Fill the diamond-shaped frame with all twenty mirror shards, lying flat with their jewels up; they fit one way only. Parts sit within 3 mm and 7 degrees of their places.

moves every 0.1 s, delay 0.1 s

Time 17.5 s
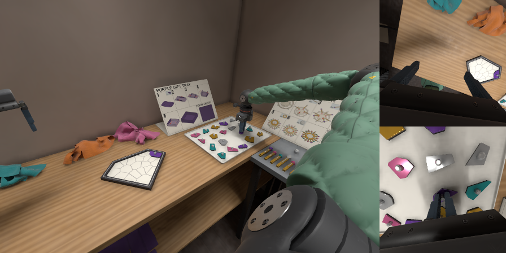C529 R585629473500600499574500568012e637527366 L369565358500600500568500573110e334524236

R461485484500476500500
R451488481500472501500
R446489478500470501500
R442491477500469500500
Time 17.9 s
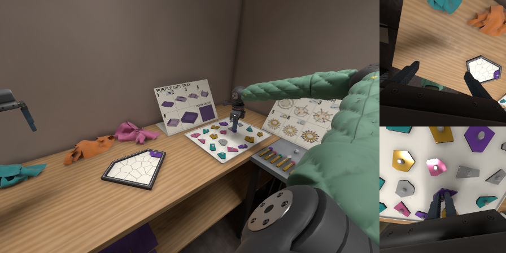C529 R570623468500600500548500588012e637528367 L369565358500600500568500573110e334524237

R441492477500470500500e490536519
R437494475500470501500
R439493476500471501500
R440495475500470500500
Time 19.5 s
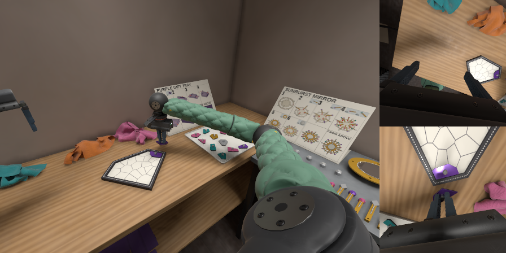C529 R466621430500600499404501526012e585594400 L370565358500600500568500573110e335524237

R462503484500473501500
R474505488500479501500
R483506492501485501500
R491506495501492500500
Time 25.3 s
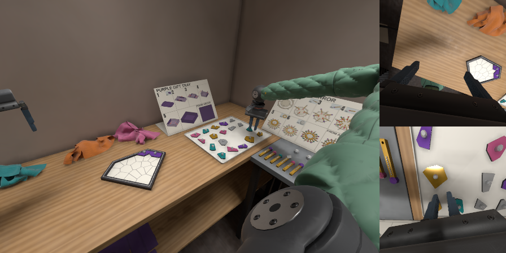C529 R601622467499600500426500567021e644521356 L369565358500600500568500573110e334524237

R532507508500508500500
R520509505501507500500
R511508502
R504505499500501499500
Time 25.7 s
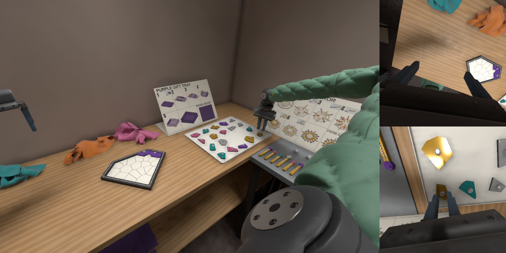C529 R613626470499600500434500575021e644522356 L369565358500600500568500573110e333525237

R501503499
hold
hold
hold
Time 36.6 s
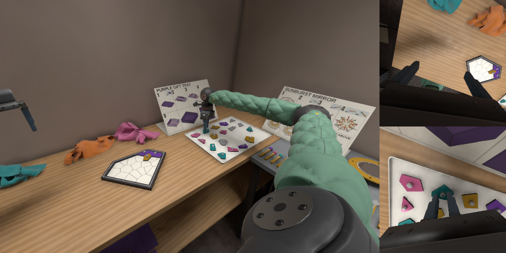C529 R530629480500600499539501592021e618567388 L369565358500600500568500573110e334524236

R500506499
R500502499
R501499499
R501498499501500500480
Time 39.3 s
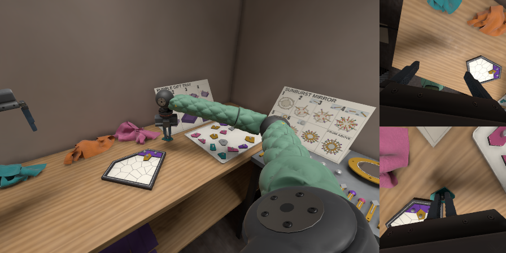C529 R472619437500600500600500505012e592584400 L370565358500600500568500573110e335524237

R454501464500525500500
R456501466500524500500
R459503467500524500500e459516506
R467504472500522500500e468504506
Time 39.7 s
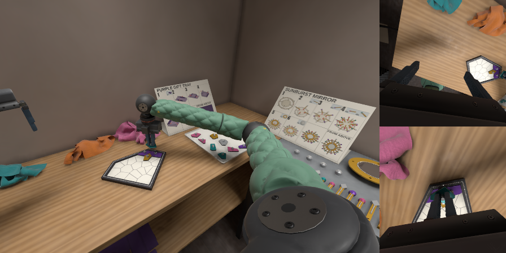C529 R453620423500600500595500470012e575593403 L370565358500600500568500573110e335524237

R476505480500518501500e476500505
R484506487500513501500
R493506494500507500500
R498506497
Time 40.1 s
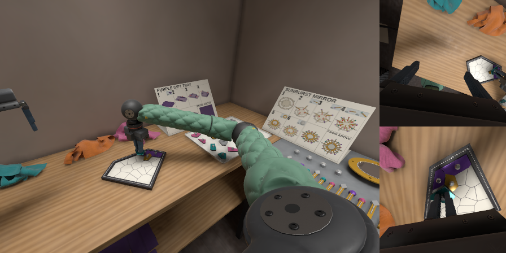C529 R442623415500600500584500446012e566593405 L370565358500600500568500573110e335524237

R500504498
R500501499
R500499499
hold
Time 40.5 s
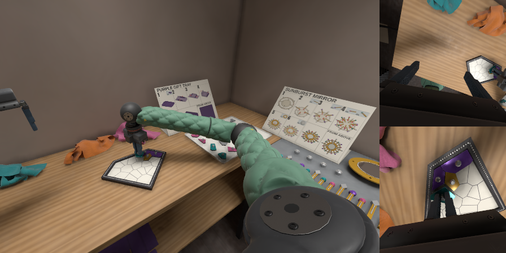C529 R442626415500600500583500444012e565594405 L370565358500600500568500573110e335524237

hold
R500503498
R499509497
R499510497
R500507498
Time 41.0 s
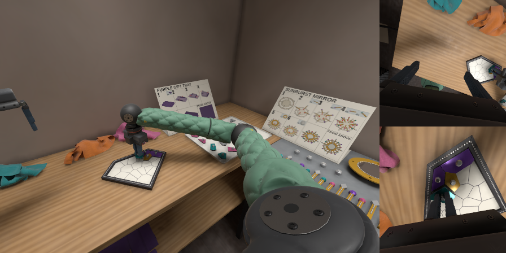C529 R442628414500600500583500444012e565595405 L370565358500600500568500573110e335524237

R501505500
R501503501
R501501500
hold
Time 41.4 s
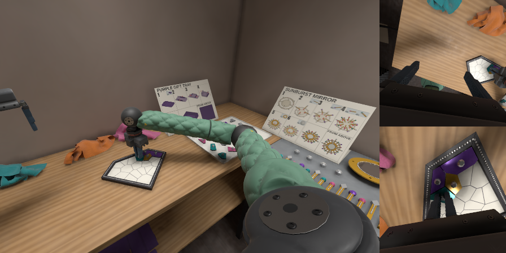C529 R442631415500600500583500444012e566596404 L370565358500600500568500573110e335524237

hold
R500499499500500500510
R500499499500500500509
hold
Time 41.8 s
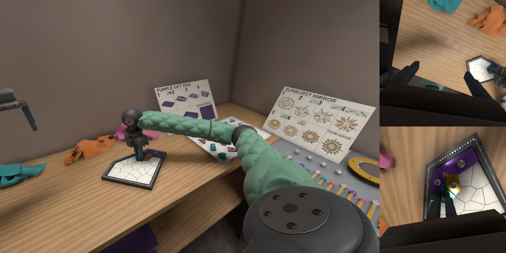C529 R442631415500600500583500444019e566596405 L370565358500600500568500573110e335524237

hold
R500495498
R500490498
R503485501500501500500
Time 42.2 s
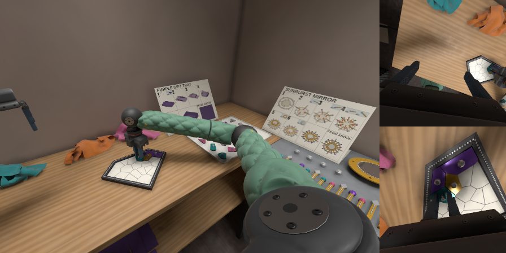C529 R442630414500600500583500444021e566596404 L370565358500600500568500573110e335524237

R508481505500502500500
R517479512500503500500
R527482519500503500500
R536486526500504500500
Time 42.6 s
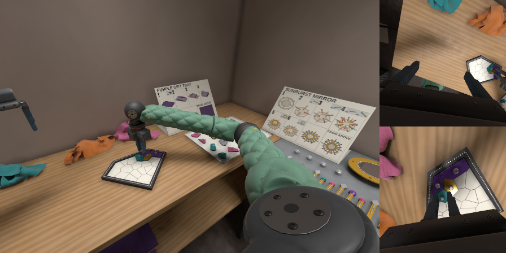C529 R447623418500600500581500441021e569593405 L370565358500600500568500573110e335524237

R540489529500505500500
R541491530500505500500
R541493530500505500500
R541495530500505500500
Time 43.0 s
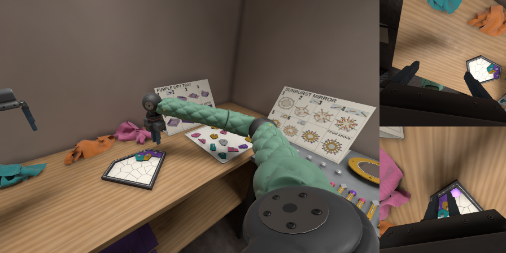C529 R464620431500600499577500436021e583587402 L370565358500600500568500573110e335524237

R542496531500505500500
R542497531500506500500
R543498531501506500500
R542499530501505499500
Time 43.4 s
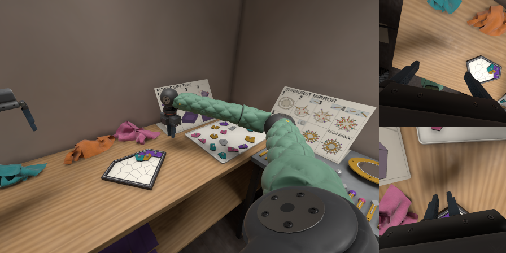C529 R481619444499600499571500430021e597580398 L370565358500600500568500573110e335524237

R542500531500505499500
R542502531500505500500
R542503531501505500500
R539505528501505500500
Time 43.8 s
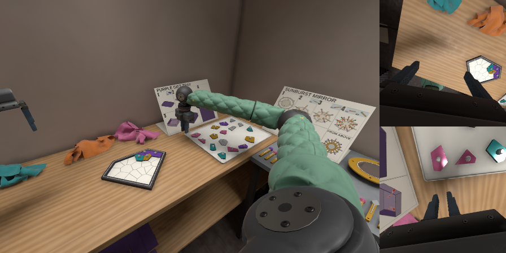C529 R499620458500600499566500425021e607574394 L370565358500600500568500573110e334524237

R534506525500505500500
R525509518500504500500
R515511510501503500500
R507509504
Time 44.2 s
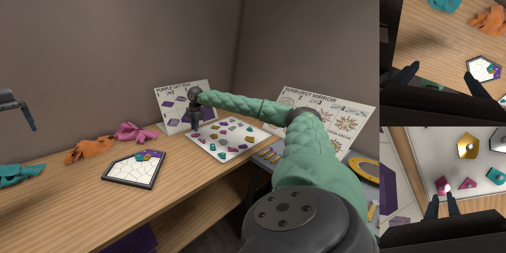C529 R512624467500600499561500421021e613570391 L369565358500600500568500573110e334524236

R503506501
R501503499
hold
hold
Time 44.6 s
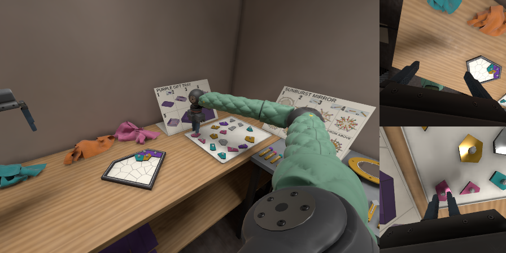C529 R513627468500600500561500420021e614570390 L369565358500600500568500573110e334524236

hold
R500505498500499500500
R501511498500498500500
R501511498
R500506499
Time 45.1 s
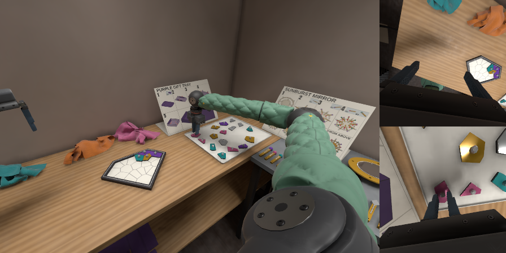C529 R514630468500600500562500421021e614570390 L369565358500600500568500573110e334524237

hold
hold
R500498499500500500480
hold
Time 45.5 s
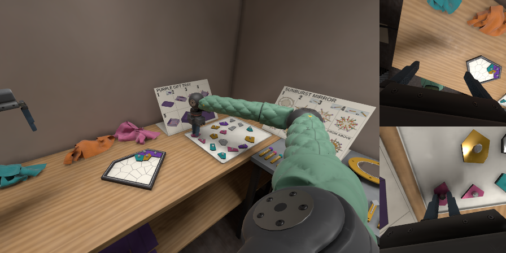C529 R514632468500600500562500421021e614571390 L369565358500600500568500573110e334524236

hold
hold
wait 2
R501493498
R500487498500499500500
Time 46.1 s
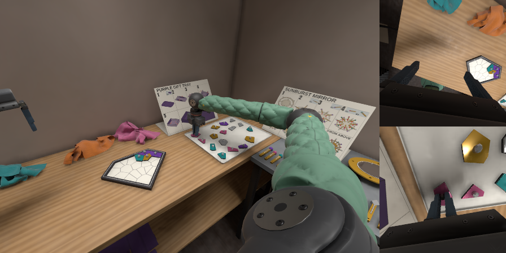C529 R514632468500600499562500421012e614571390 L369565358500600500568500573110e334524236

R494481494500497500500e493502504
R486480489500494500500e488503507
R475481481500489500500e483510509
R466484473500486500500e480515510
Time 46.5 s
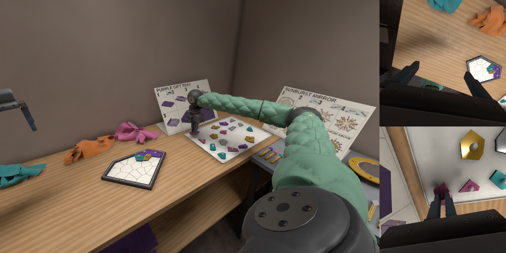C529 R511627466500600500566500424012e613569391 L369565358500600500568500573110e334524236

R459487469500485500500e475517512
R456488467500484500500
R455492465500483500500
R455494465500483500500
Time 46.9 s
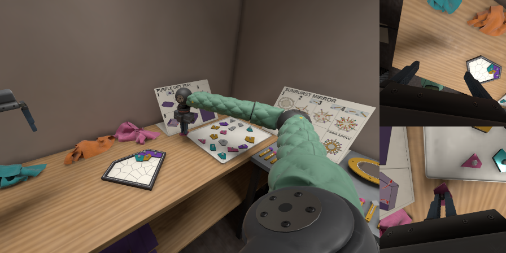C529 R494622454500600500581500441012e606575395 L369565358500600500568500573110e334524237

R455494466500483500500
R453495464500483500500
R454496464500483500500
R453497464500483501500
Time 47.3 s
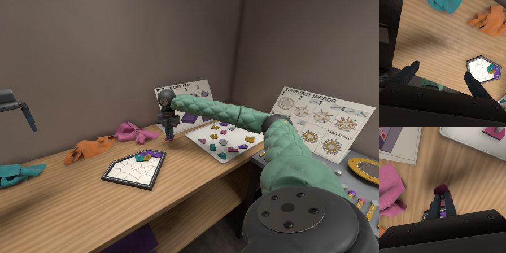C529 R475620440500600500593500463012e593582399 L370565358500600500568500573110e334524237

R454498465500483501500
R454499464500483500500e454516510
R454501465500483500500
R455502466500484500500
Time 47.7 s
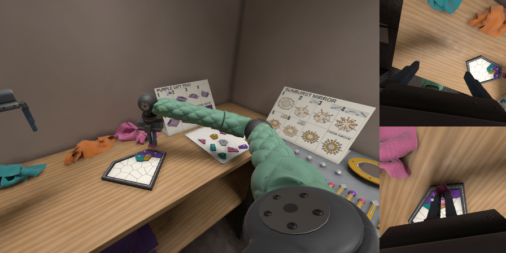C529 R455620426500600500599500487012e577588404 L370565358500600500568500573110e335524237

R460503469500484501500
R466504472500485501500
R475505480500488500500
R484506487500492500500
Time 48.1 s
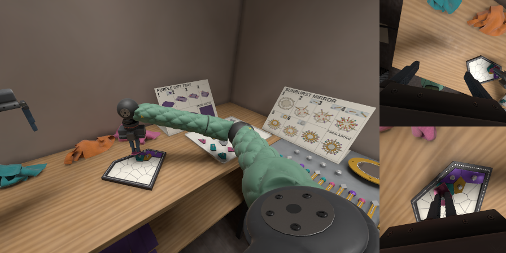C529 R437622413500600500599500511012e561594406 L370565358500600500568500573110e335524237

R493507493500496500500
R498506497
R500503499
R500501499
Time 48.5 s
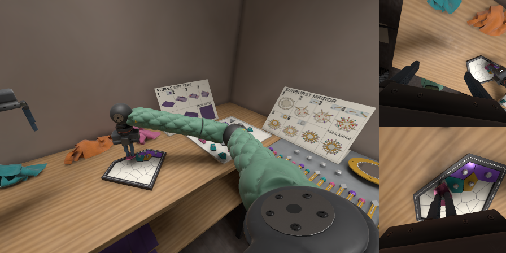C529 R433625410500600500598500519012e557596406 L370565358500600500568500573110e335524237

hold
hold
hold
R500504498
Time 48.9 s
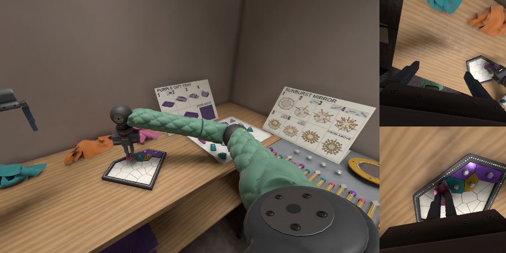C529 R433626410500600500598500519012e557596406 L370565358500600500568500573110e335524237

R500509497
R500510497
R500507498
R501505500
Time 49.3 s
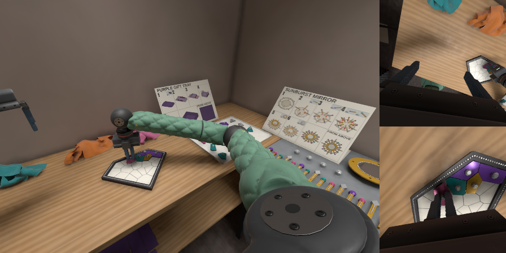C529 R433630409500600500598500519012e557597406 L370565358500600500568500573110e335524237

R501503501
R501501500
hold
hold
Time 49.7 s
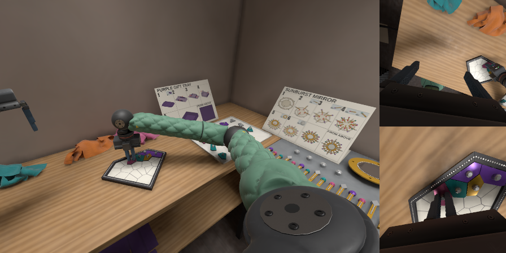C529 R433631410500600500598500519012e558598405 L370565358500600500568500573110e335524237

R500499499500500500510
R500499499500500500509
hold
hold
R500495499
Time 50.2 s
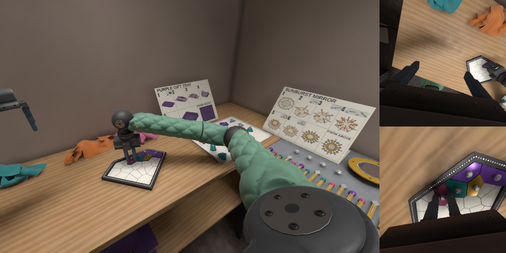C529 R433632410500600500598500519021e558598405 L370565358500600500568500573110e335524237

R500489499
R504485501
R512482505500502500500
R523482512500504500500
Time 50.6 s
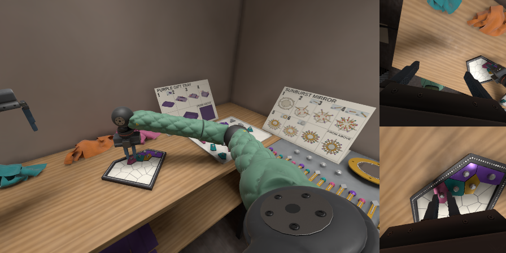C529 R434628411500600500598500518021e558597406 L370565358500600500568500573110e335524237

R535485519500506500500
R544489525500507500500
R550490528500507500500
R555492531500508500500
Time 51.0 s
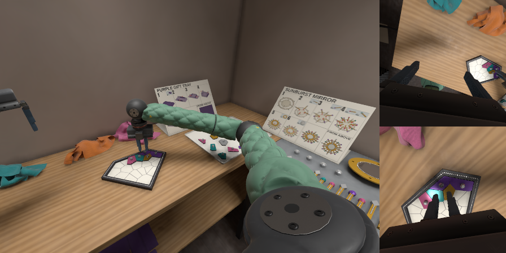C529 R450623420500600499600500510021e571591405 L370565358500600500568500573110e335524237

R557493533500508500500
R559494533500508500500
R560494534500508500500
R560494534500508500500
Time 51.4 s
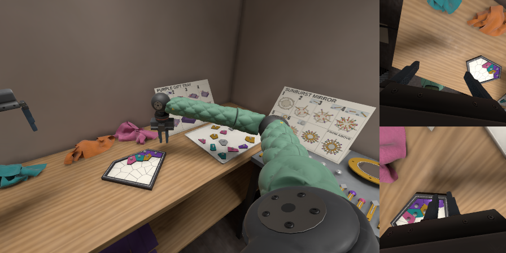C529 R474620433500600499600500498021e592582400 L370565358500600500568500573110e335524237

R558495533501508499500
R559496534501508499500
R557497532500507500500
R558497533500508500500
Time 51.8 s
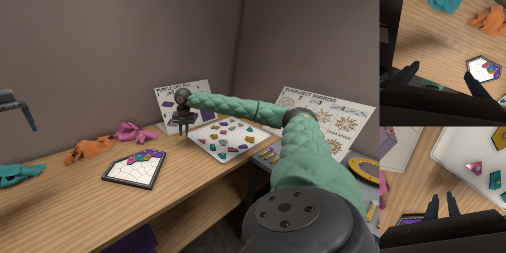C529 R499619448500600500599500486021e611571392 L370565358500600500568500573110e334524237

R560497534500508500500
R560498533500508500500
R558498533501508500500
R559499533501508499500
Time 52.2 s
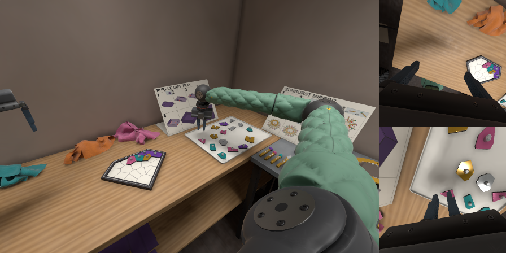C529 R524619462499600499597500475021e623560384 L369565358500600500568500573110e334524237

R560499533500508499500
R559500533500508500500
R557500533501507500500
R558500533501508500500
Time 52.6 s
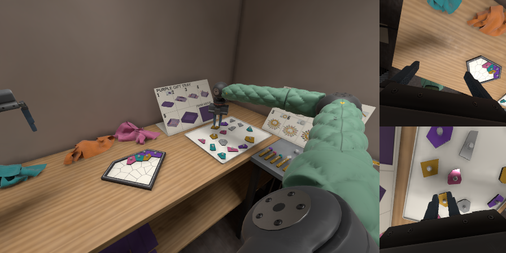C529 R549620477499600499593500464021e629552379 L369565358500600500568500573110e334524237

R560501533501508499500
R557502532501508499500
R553503530501508500500
R548504527500507500500
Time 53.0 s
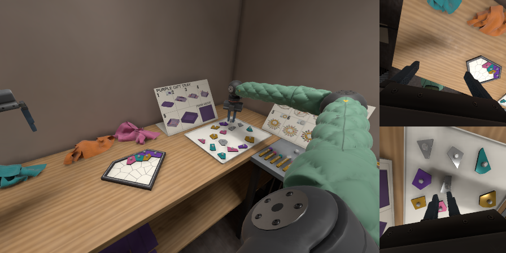C529 R574621491500600499588500453021e631550378 L369565358500600500568500573110e334524236

R542505523500507499500
R530507516501506499500
R519509510501505499500
R510508504
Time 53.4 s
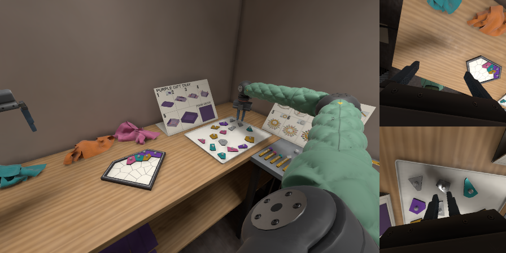C529 R590625500500600499583500445021e629553379 L369565358500600500568500573110e334524236

R503506500500501500500
R501503499
hold
hold
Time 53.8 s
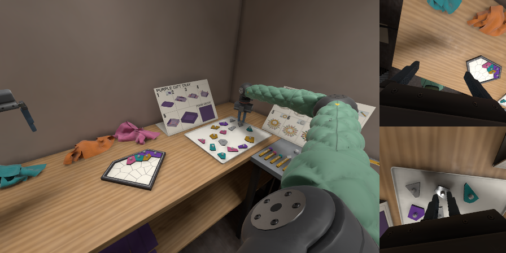C529 R592628501500600499582500443021e628554380 L369565358500600500568500573110e334524236

hold
R500504498
R500510498
R500511499
R500506499
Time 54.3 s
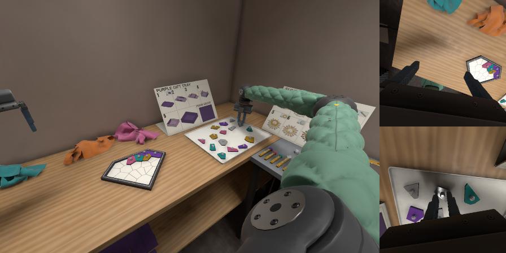C529 R592630501500600499582500443021e628555380 L369565358500600500568500573110e334524236

R500502498
hold
hold
R500497499501500500480
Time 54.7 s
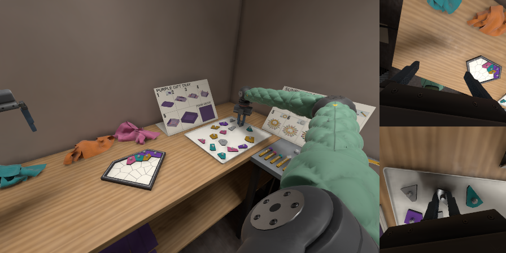C529 R592633501500600499582500443021e627555380 L369565358500600500568500573110e334524236

R500498499
hold
hold
hold
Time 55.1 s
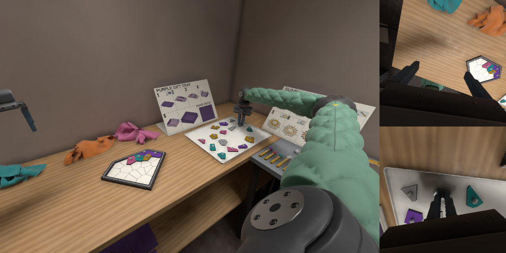C529 R592633501500600500582500443012e628555380 L369565358500600500568500573110e334524236

hold
R500493499
R499488498
R494483494500496500500
R486481488500490500500
R476483481500484500500
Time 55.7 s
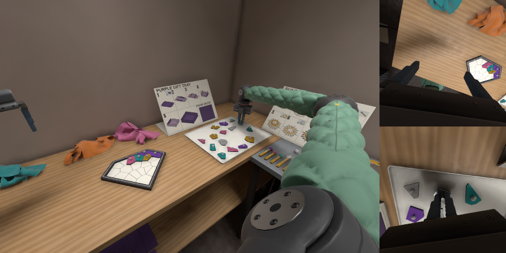C529 R591629500500600500584500445012e628554380 L369565358500600500568500573110e334524236

R467486476500480500500
R458488470500477500500e501503500
R453489467500475500500e501506501
R449491465499474501500
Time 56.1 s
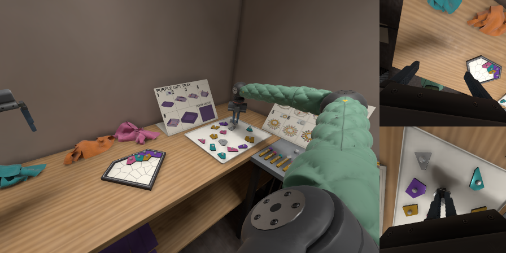C529 R577624491501600500595499470012e631549377 L369565358500600500568500573110e334524236

R447492464499475501500
R446495462499475500500
R446494462500475500500
R446494462500475501500
